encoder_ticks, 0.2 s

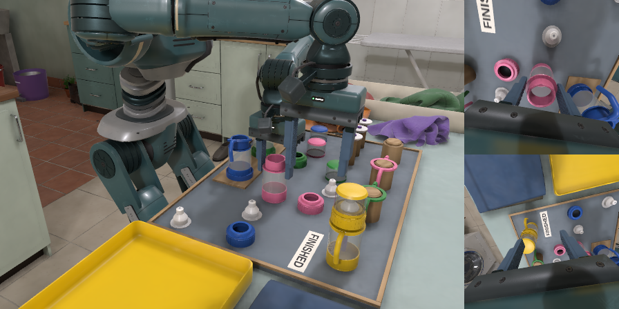R joints 106 46 -108 77 -78 87 -62, 543 -312 1015, -1 0 -100, -100 -1 1, 72. L joints 80 -9 -95 74 -99 84 -13, 404 -130 883, 1 0 -100, -99 12 -1, 58. Torso joints 404. Base. Camera 692 -854 1291, -43 79 -43, 88 48 0
3255,2570,820,2922,1163,3039,1348,72,2961,1951,966,2891,925,3003,1899,58,404,0,0,2048

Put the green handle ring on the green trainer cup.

3255,2570,820,2922,1163,3039,1348,72,2961,1951,966,2891,925,3003,1899,50,404,0,0,2048
